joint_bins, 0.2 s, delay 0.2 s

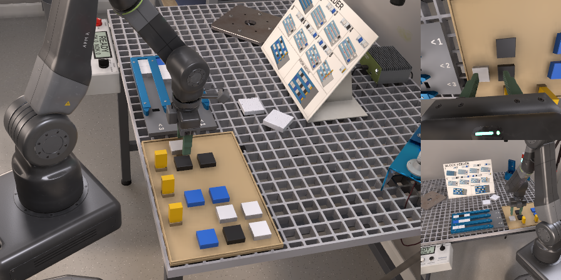R joints 4 28 116 7 34 17, 389 -73 916, 3 7 -100, -45 -89 -7, 52. Torso joints 482. Camera -274 -863 1771, 53 56 -63, 76 -65 6

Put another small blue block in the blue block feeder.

154 128 131 122 126 106 120 128
